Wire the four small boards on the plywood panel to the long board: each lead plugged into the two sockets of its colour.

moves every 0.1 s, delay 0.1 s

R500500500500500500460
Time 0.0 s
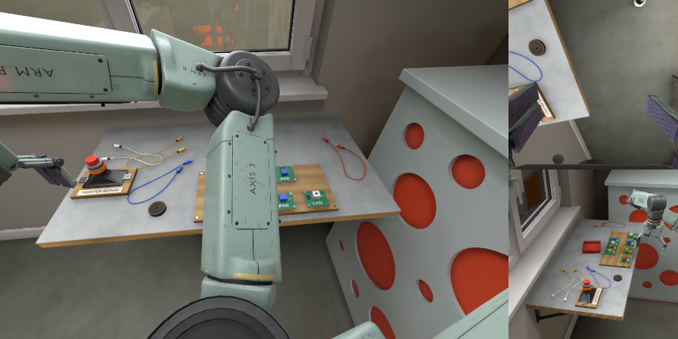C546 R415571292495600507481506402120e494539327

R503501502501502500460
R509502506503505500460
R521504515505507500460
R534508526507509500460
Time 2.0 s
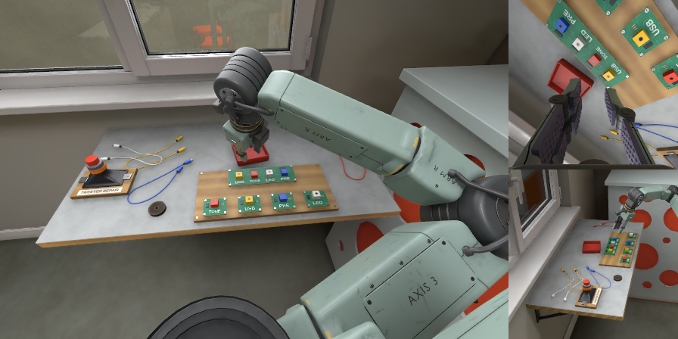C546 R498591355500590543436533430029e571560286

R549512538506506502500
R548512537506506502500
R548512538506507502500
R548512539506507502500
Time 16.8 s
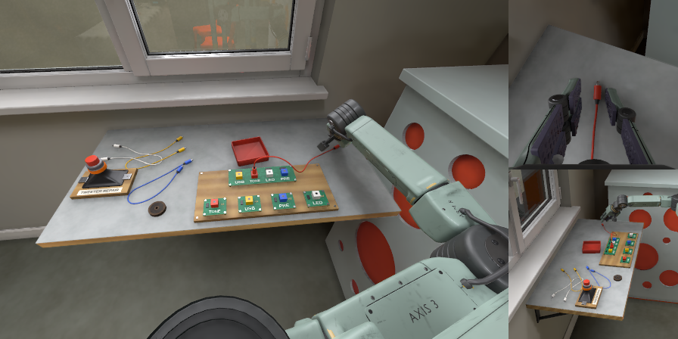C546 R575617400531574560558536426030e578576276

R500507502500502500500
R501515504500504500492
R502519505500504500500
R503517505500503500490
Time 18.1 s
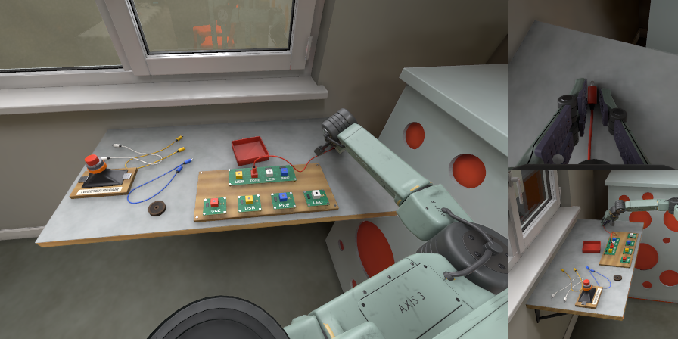C546 R576626403534573558554536424012e576580279

hold
hold
hold
hold
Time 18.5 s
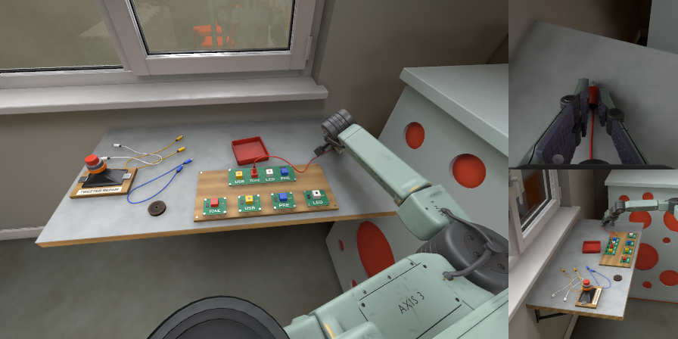C546 R576626403534573558554536424011e576580280

hold
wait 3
R498493498
R494483495499500501500
R485468490495499505500
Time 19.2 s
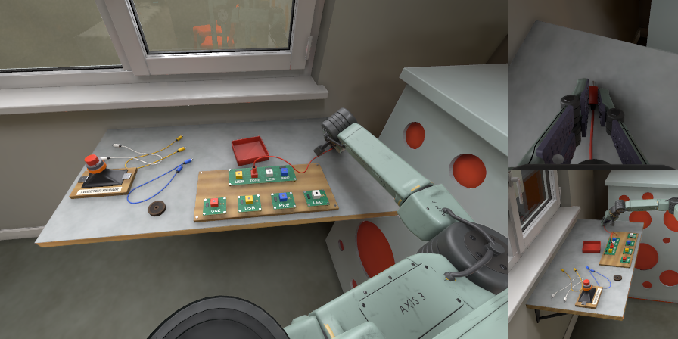C546 R575624402534574558554536423011e577580279

R475458485490498508500
R467456480487497510500
R461459477486497511500
R458463474486497512500
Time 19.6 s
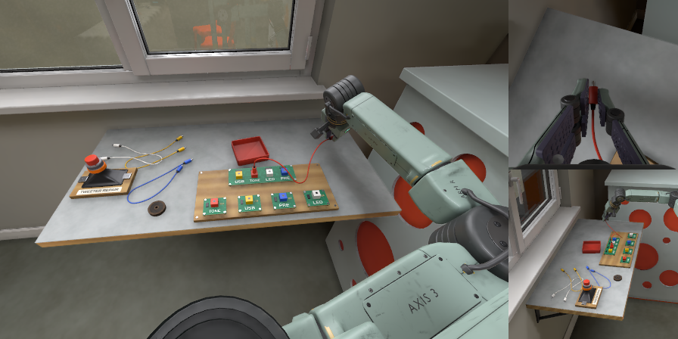C546 R564607395524584548552531421011e576569280

R454467472485497512500
R453472471485497512500e493486510
R451475470485497513500
R449480469485496514500
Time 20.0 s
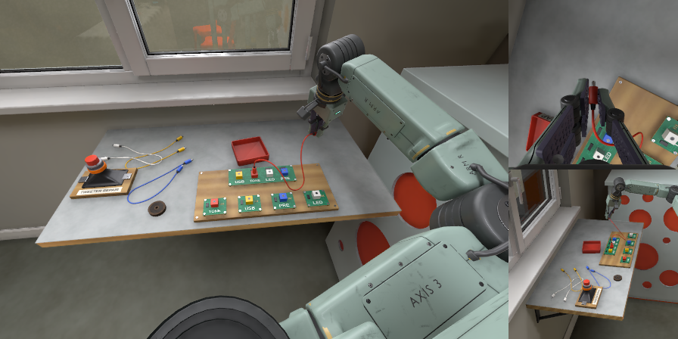C546 R545595383507595531551523417011e573561283

R449484469485496513500
R447488468485496514500
R447492468485496514500e493494510
R447497467484496514500e494492507
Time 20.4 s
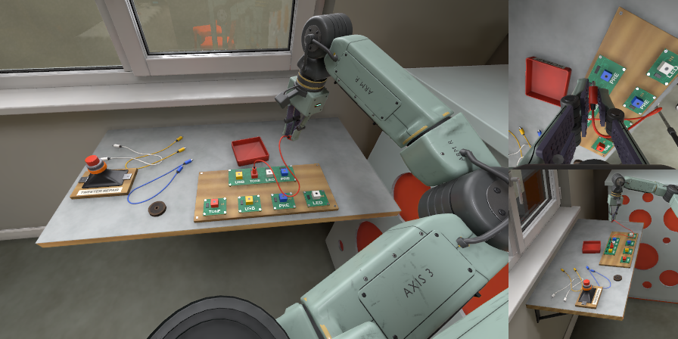C546 R524588370487599510552516416011e570558287

R447501467484496514500e495500509
R448506468485497515500e498514510
R448511468485497516500e498521512
R449517469485496516500e499526511
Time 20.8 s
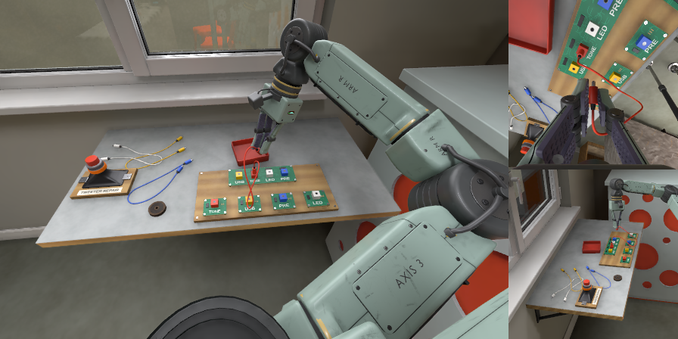C546 R502590357468594489554508416011e568558291

R451522470484496516500
R456528473485497516500
R461532476486497516500
R469532481488497514500
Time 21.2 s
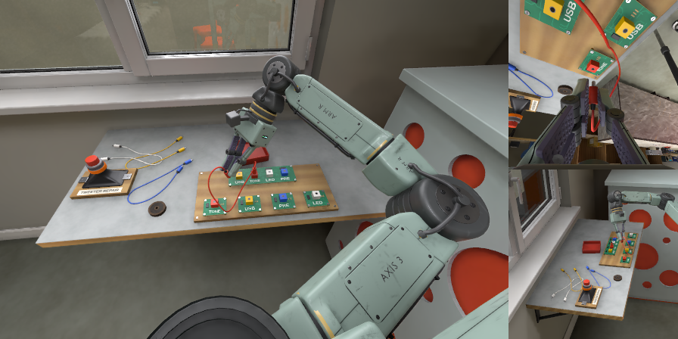C546 R483600344450580468557503418011e568571295

R479528488490498511500
R488521493494499507500
R495514497497500503500
R498507499499500501500
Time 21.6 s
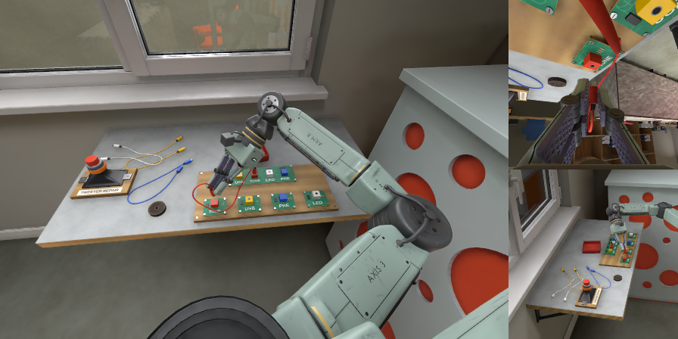C546 R475610340440568457559501419011e567586297

hold
hold
hold
R501505501498500503500
R502510502496499506500
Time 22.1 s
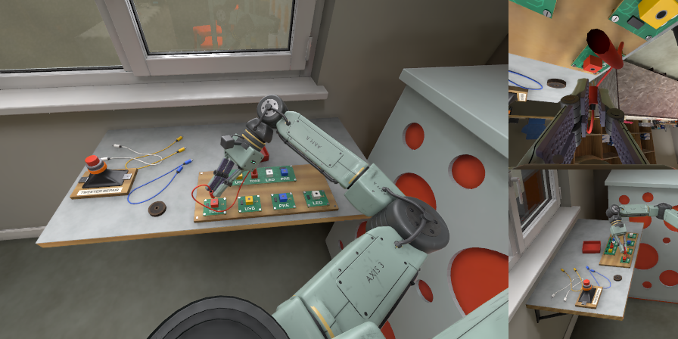C546 R474611340440567457559500419011e566588297

R502512502497500506500
R500509501499500502500
R500507500
R500506500
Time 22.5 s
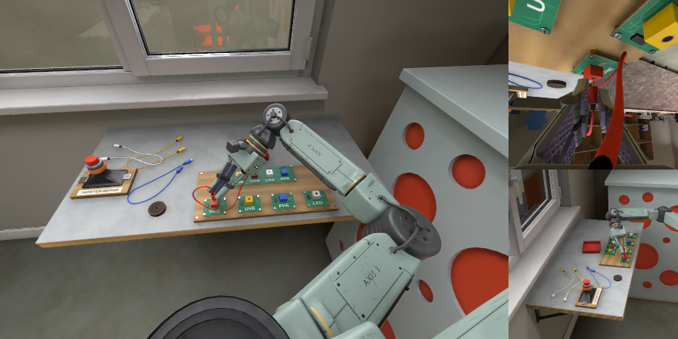C546 R475615340436561454559501419011e566594296

R500506500
R500507500
R501509500
R501509500
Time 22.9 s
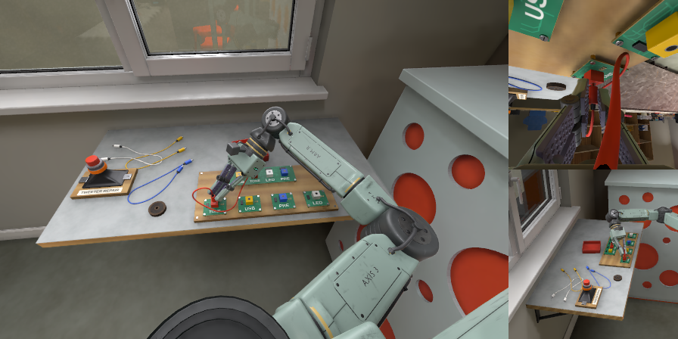C546 R475617340436561454559501419011e566595296

R501509500
R501510500
hold
hold
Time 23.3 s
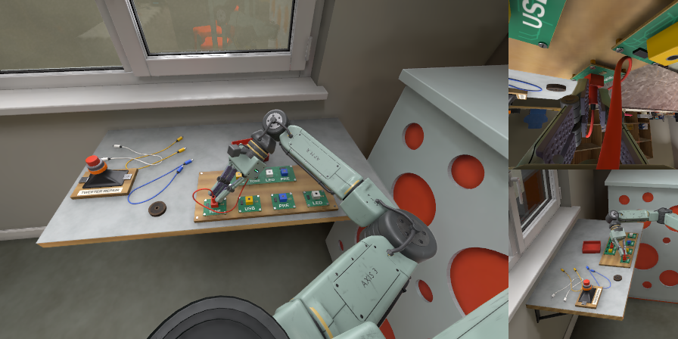C546 R475619341435560454559502419010e566596296

R500507500e501496500
R500504500e501493501
R501501500
R501499500
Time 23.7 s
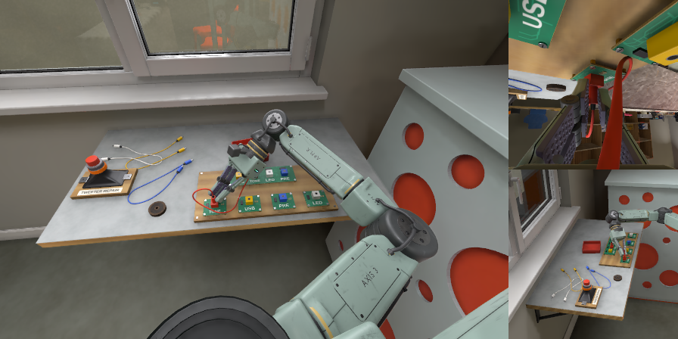C546 R475619341435560454559501419011e566595296

hold
hold
R501500500500500500513
R501501500
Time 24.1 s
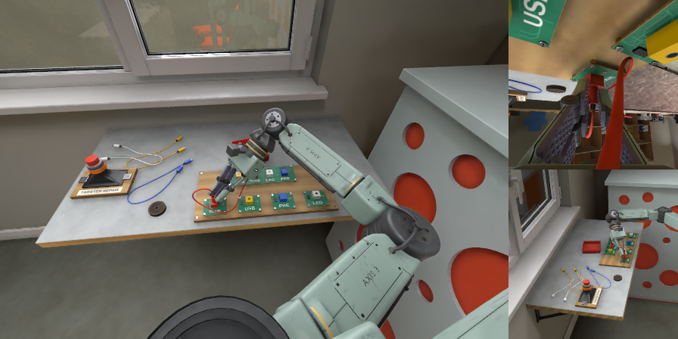C546 R475618340436562454559501419011e566594296

hold
hold
hold
hold
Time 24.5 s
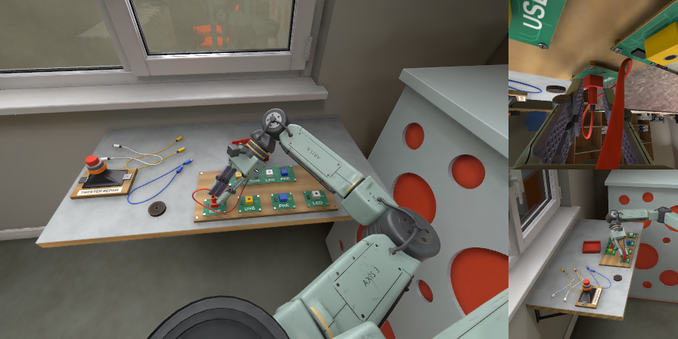C546 R475619340436562454559501419024e566594296

hold
R503493502
R507483506501500500500
R508469510503500499500
R505460513507499498506
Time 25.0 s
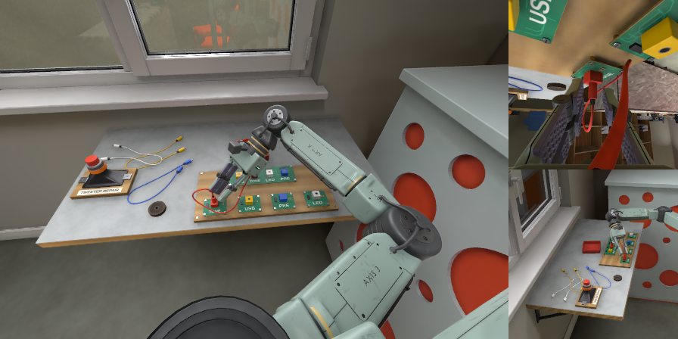C546 R477615341436562454559501419024e566593296

R496460515515499496500
R485464515522498494500
R477473515526498492500e493463510
R475480517526498491500e492466509
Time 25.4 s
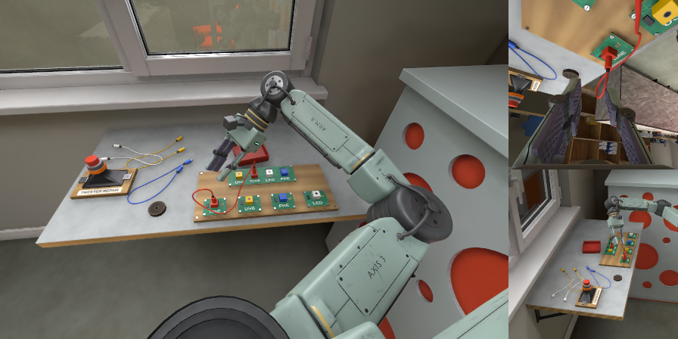C546 R475599347441573467561514422030e565580300

R472487517526497491500e490468509
R471493517527497491500
R470500517526497490500
R470505518526497489500
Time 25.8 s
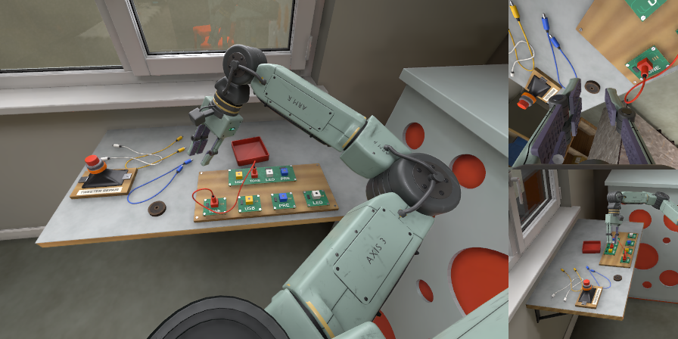C546 R464593354453588496567533434030e561566304

R470512518526497489500
R471517517526496488500
R472522516525496487500
R474526514524497487500
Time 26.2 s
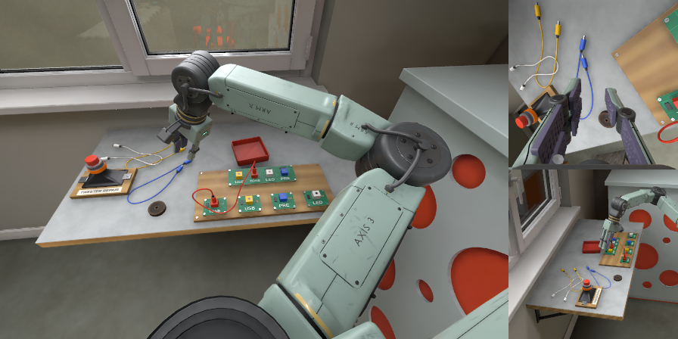C546 R451597362467590528577543453030e553556309

R476530513523497487500
R479532512521497488500
R485531510518498490500
R490526507514499492500
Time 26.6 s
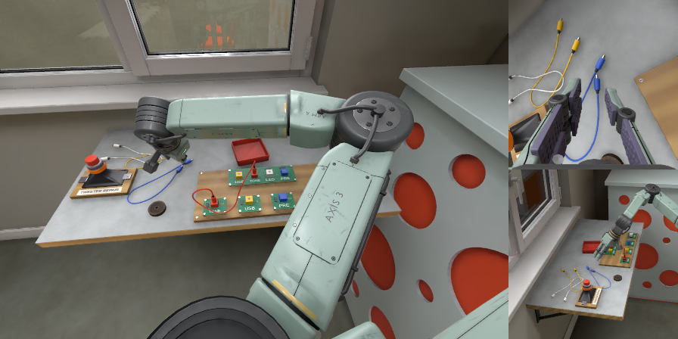C546 R440608368482581556587540471030e540549317

R495519504508500494500
R497513502504500497500
R500507502502500499500
hold
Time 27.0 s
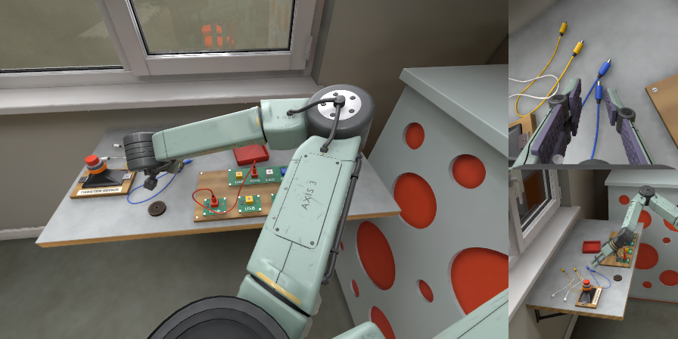C546 R437616370488574566590536477030e532549321

hold
hold
R500508501
R499515503499501500492
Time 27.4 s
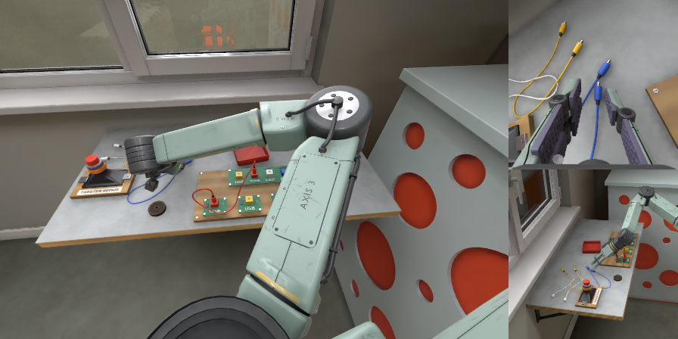C546 R437617370488573567591536477030e532550322

R499519504
R499518504500500500490
R500513504
R500508503
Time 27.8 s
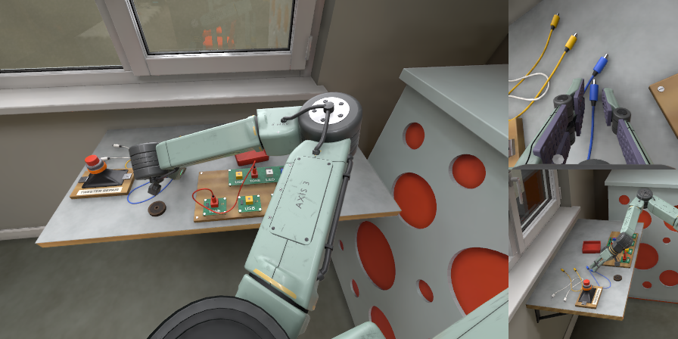C546 R437624372488574566590536476019e530554324

R499504502
hold
hold
R499503501499500500480
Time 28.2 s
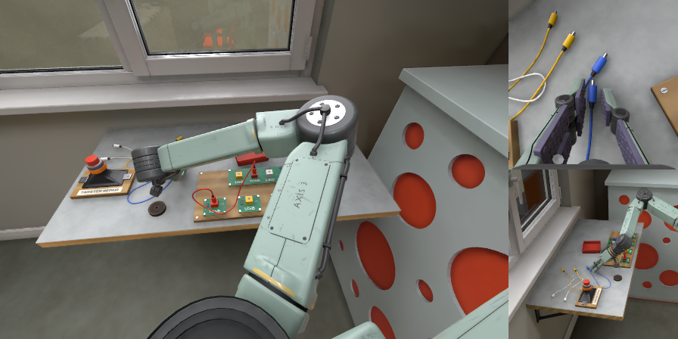C546 R437626372488574567590536477019e530555324

R499504501
hold
R499503500500500501500
hold
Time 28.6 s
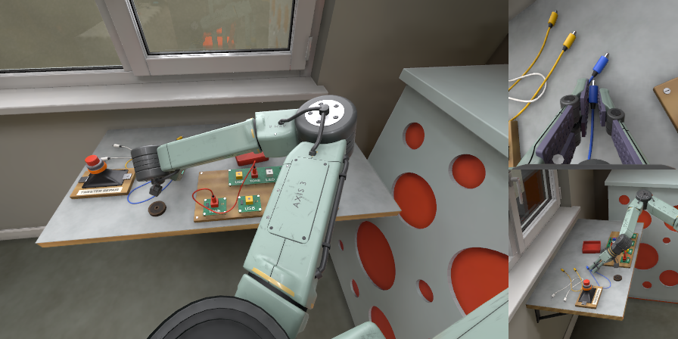C546 R436626373488574567590536476011e530555325

hold
hold
hold
hold
